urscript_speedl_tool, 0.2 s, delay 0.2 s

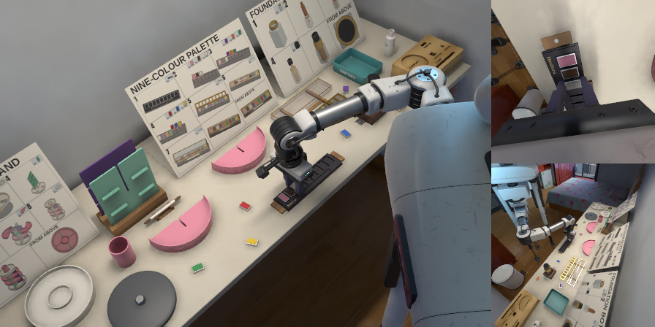R 13 1105 861, 5 100 5, -68 0 73, 29. Base. Camera 1909, -8 75 65, 99 11 0

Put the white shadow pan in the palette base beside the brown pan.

speedl(in_tool([0.000, 0.000, 0.000, 0.00, 0.00, 0.00]), a=5)
rq_move(165)
set_base([0.000, 0.000, 0.00])
